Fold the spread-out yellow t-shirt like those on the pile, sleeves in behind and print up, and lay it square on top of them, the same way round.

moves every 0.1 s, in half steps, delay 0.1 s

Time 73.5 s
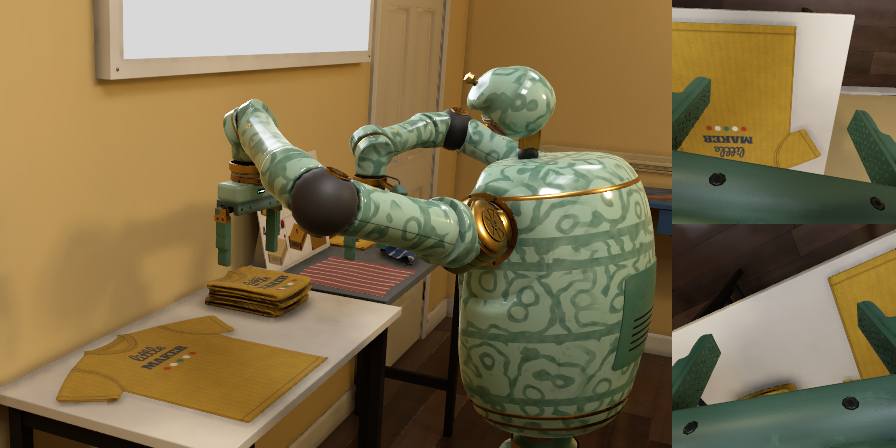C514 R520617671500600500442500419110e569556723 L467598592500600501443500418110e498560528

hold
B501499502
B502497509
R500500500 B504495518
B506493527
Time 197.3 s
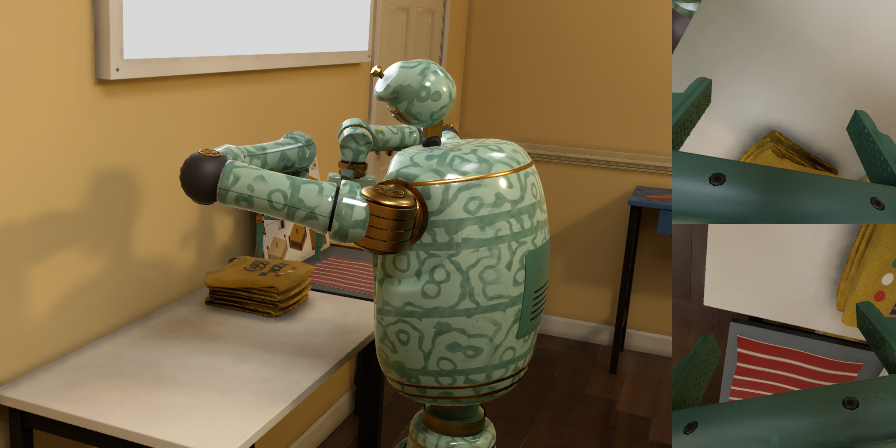C514 R513622740498600499400498493108e571572784 L481621673498600502400498493109e447568609

R511500494501496498500 L497500466497494497500
R508498497501498498500 L498500480
L499500491
R501500498
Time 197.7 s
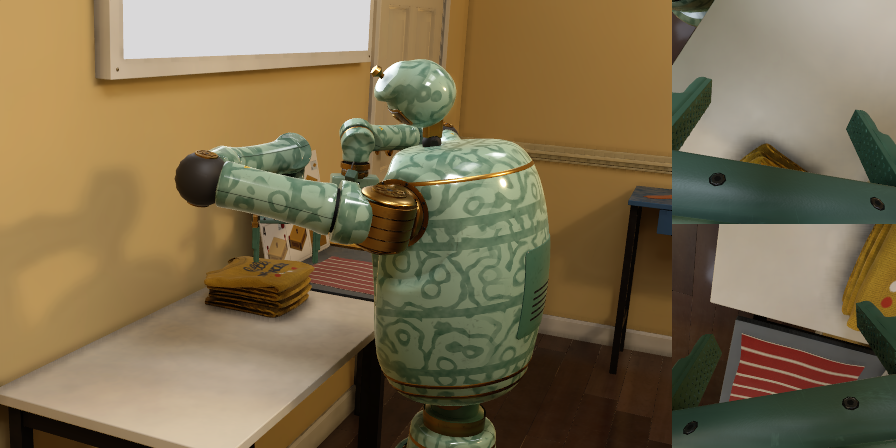C514 R515622738500600499400500490108e570572784 L480621666500600500401500490109e446568602

hold
hold
hold
hold
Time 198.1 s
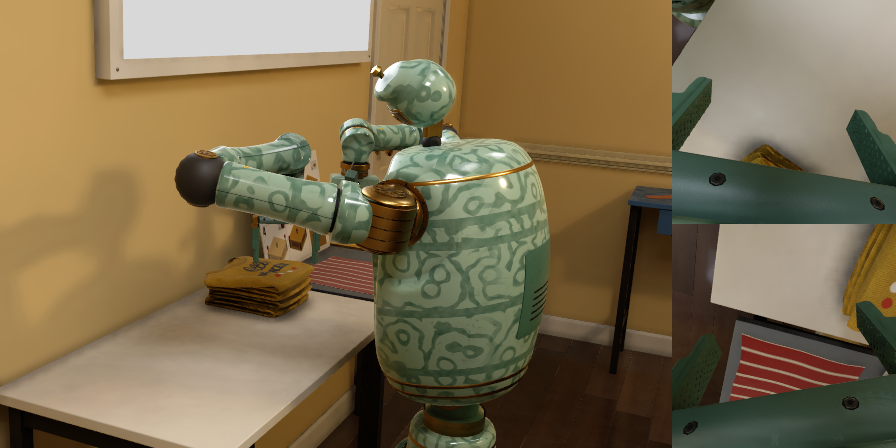C514 R515622738500600499400500490108e570572784 L480621666500600500401500490109e446568602

hold
L501498498
hold
hold
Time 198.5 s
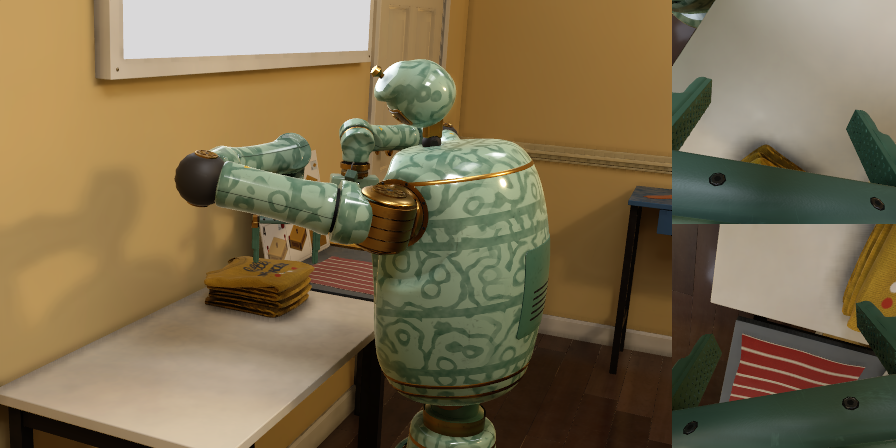C514 R515622738500600499400500490108e570572784 L480621666500600500401500490109e446568601

done
